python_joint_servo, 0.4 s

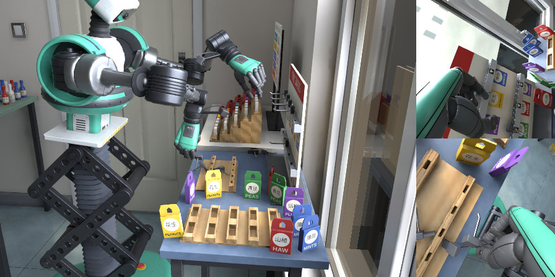R joints 95 23 -108 112 -88 77 4, 332 25 75, -7 55 -83, -19 -82 -53, 0, tips 15 36 125, 17 51 125, 6 45 62, -10 42 57, -22 41 51. L joints 72 31 -54 112 47 -74 9, 541 4 305, 40 4 -91, -59 78 -22, 17, tips 15 -24 124, 15 -70 125, 6 -43 74, -10 -40 66, -21 -39 60. Torso joints 255. Base. Camera 528 -1213 583, -11 94 -33, 99 11 0
right.servo_j([1.665, 0.398, -1.883, 1.951, -1.535, 1.337, 0.078])
right.gripper.move(0.000)
right.move_thumb(0.015, 0.036, 0.125)
right.move_index(0.017, 0.051, 0.125)
right.move_middle(0.006, 0.045, 0.062)
right.move_ring(-0.010, 0.042, 0.057)
right.move_little(-0.022, 0.041, 0.051)
left.servo_j([1.259, 0.548, -0.936, 1.954, 0.817, -1.290, 0.165])
left.gripper.move(0.017)
left.move_thumb(0.015, -0.024, 0.124)
left.move_index(0.015, -0.070, 0.125)
left.move_middle(0.006, -0.043, 0.074)
left.move_ring(-0.010, -0.040, 0.066)
left.move_little(-0.021, -0.039, 0.060)
torso.move(0.255)
base.move(0.000, 0.000, 0.000)

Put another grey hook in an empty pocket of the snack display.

right.servo_j([1.559, 0.746, -1.764, 2.120, -1.398, 1.097, 0.031])
right.move_thumb(0.018, 0.049, 0.121)
right.move_index(0.018, 0.045, 0.123)
right.move_ring(-0.011, 0.042, 0.056)
right.move_little(-0.022, 0.042, 0.051)
left.servo_j([1.208, 0.561, -0.802, 1.999, 0.975, -1.497, 0.519])
